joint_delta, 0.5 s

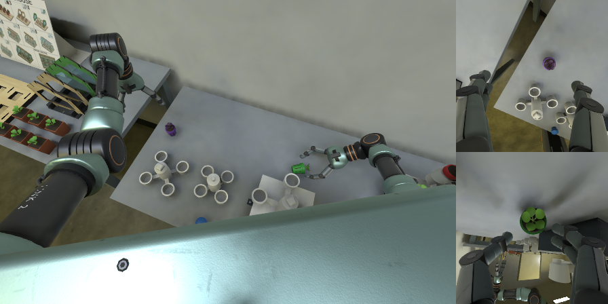R joints 2 37 56 90 -86 141, 380 -375 754, 8 77 -63, -99 -1 -14, 63, tips 0 -41 145, 12 40 147, -12 40 147. L joints 51 0 48 0 -99 90, 656 237 912, 0 0 -100, 0 -100 0, 126, tips 0 75 145, 12 -74 147, -12 -74 147. Torso joints 759. Base. Head -9 63. Camera 116 -11 1501, 45 -7 -89, -15 -99 0

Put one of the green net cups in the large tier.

R540472412470504447483t500509500i500491500m500491500 L499500501500500500500 B500500500
